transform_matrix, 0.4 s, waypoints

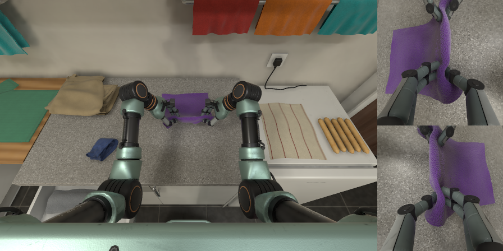R 567 -73 230, 20 50 -84, 97 0 23, 5, tips 0 -12 146, 12 9 147, -12 11 147. L 567 61 232, 20 -50 -84, -97 1 -24, 7, tips 0 15 146, 12 -8 148, -12 -11 147. Base. Head 0 56. Camera 125 0 829, 56 0 -83, 0 -100 0
right matrix: -0.113 0.972 0.205 0.567 0.868 -0.003 0.496 -0.073 0.483 0.234 -0.844 0.230; gripper: 0.005; thumb: 0.000 -0.012 0.146; index: 0.012 0.009 0.147; middle: -0.012 0.011 0.147
left matrix: -0.128 -0.971 0.203 0.567 -0.865 0.009 -0.501 0.061 0.485 -0.240 -0.841 0.232; gripper: 0.007; thumb: 0.000 0.015 0.146; index: 0.012 -0.008 0.148; middle: -0.012 -0.011 0.147
base: 0.000 0.000 0.000
head: 0.000 0.980

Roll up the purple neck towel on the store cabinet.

right matrix: -0.167 0.951 0.262 0.556 0.842 -0.001 0.539 -0.072 0.512 0.310 -0.801 0.263; gripper: 0.000; thumb: 0.000 0.001 0.141; index: 0.012 -0.002 0.143; middle: -0.012 0.001 0.143
left matrix: -0.178 -0.949 0.261 0.557 -0.840 0.009 -0.543 0.063 0.513 -0.316 -0.798 0.264; gripper: 0.000; thumb: 0.000 0.002 0.141; index: 0.012 0.004 0.143; middle: -0.012 -0.002 0.144
